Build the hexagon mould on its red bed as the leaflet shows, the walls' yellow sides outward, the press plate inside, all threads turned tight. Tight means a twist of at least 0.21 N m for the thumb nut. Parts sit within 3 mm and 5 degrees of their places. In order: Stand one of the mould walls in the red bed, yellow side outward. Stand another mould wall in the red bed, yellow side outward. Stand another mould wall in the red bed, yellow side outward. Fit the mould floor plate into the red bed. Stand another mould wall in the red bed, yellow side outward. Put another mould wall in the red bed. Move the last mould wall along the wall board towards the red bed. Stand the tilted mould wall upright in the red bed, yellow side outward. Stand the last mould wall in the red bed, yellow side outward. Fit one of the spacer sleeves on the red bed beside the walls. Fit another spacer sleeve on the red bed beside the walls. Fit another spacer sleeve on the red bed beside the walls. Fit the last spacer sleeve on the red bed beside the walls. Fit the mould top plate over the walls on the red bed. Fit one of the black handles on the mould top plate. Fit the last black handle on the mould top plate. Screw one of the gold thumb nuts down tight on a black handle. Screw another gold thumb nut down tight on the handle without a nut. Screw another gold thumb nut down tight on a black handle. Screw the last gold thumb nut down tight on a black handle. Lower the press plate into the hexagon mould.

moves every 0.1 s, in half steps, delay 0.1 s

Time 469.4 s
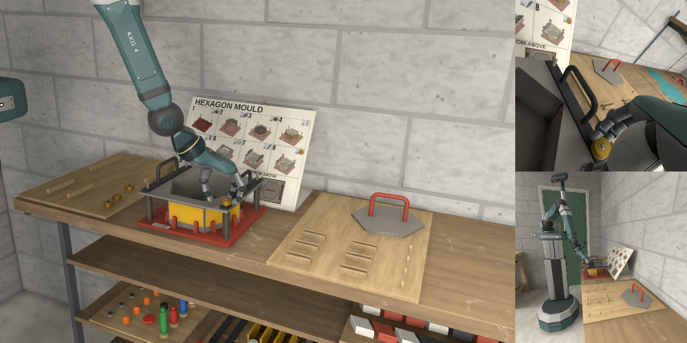C520 R481609494499600510599499514030t516526624i523571626m504571626e414479470

R510500507484476498500m500496499
R502500514484474495500m500506502
R500500507484476495500i501500500m500508503
R498500503485476494500m500507502
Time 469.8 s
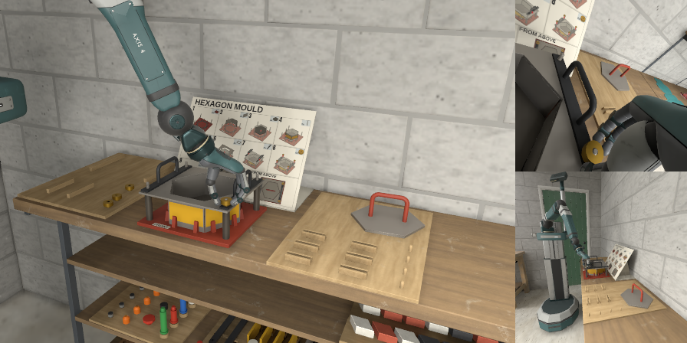C520 R483609494501600498596500530026t516525624i520568625m504564624e414480471

R498500503485476494500
R498500503485476494500
R500500500488484496500
R500500500494492498500
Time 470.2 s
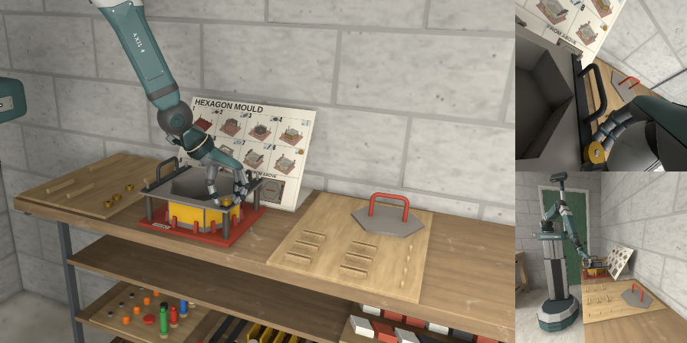C520 R482609494506599488589500545028t516525624i521568625m504569625e414479472

hold
Rm500499500
Rt500502500i500499500m500498500
Rt500505500i500496500m500495500
Rt500502500
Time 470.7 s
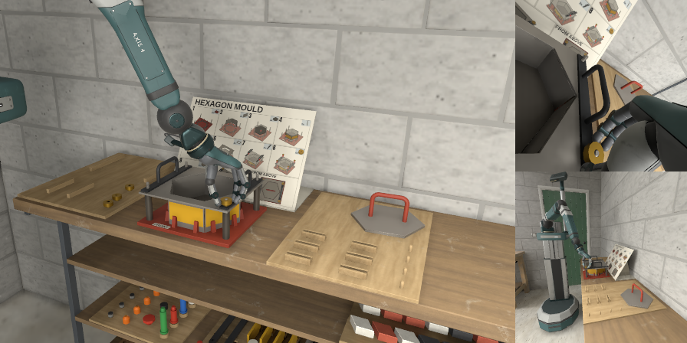C520 R482609494507599487588500547027t515526624i521568625m504568625e414479472

Rt500499500i500496500m500495500
Ri500498500m500495500
Ri500501500m500495500
Rm500498500
Rt501512497i499493498m501497498
